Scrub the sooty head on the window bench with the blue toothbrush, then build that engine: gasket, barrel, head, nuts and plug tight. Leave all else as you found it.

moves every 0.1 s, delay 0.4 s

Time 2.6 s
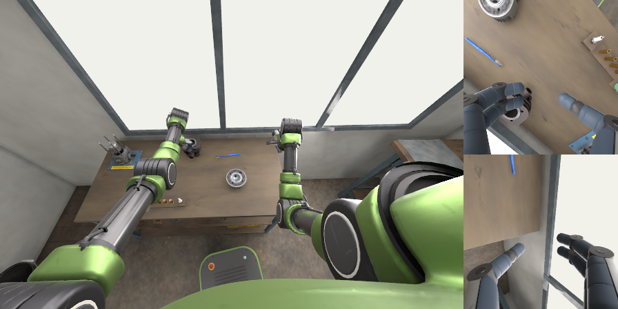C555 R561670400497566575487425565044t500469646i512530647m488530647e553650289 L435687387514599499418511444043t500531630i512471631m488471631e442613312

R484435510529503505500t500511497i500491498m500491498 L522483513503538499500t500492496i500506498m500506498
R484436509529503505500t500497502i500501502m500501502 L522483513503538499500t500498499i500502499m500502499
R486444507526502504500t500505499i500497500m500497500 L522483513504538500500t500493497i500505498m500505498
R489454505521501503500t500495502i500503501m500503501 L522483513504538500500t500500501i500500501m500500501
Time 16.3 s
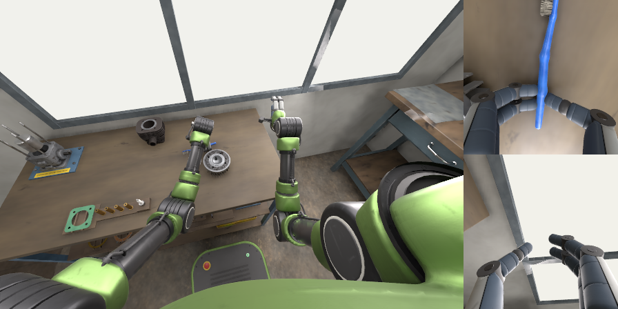C555 R550622409500500600500400500026t500478645i512521646m488521646e550653282 L465675388500600501466500594007t500513628i512489630m488489630e454638288

L500480499
L500481499
L499484499
L499490499
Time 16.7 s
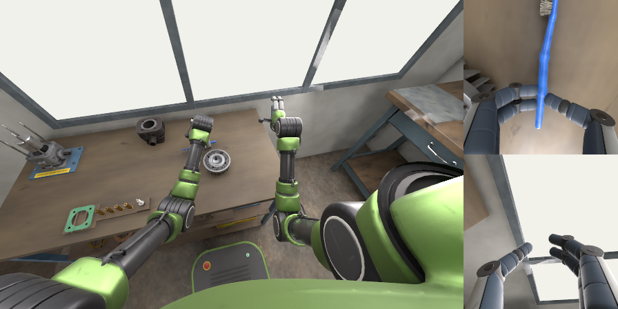C555 R550622409500500600500400500026t500478645i512521646m488521646e550653282 L465670388500600501466499594007t500513628i512489630m488489630e454637289

L499495499
hold
hold
L500499499
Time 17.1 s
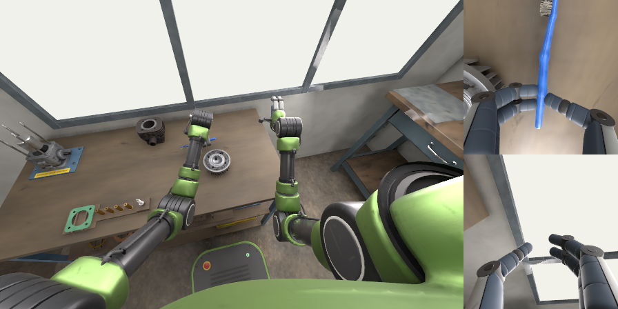C555 R550622409500500600500400500026t500478645i512521646m488521646e550653282 L465665388500600501466499594007t500513628i512489630m488489630e454636290

L499499501501500500500
L493497510507500498500
R498499498500500501500 L486494522514501496500
R492498496496500507500 L477489532522500491500
R483496492492500514500 L472483538528499487500
R473493488487500523500 L467478535529496481500
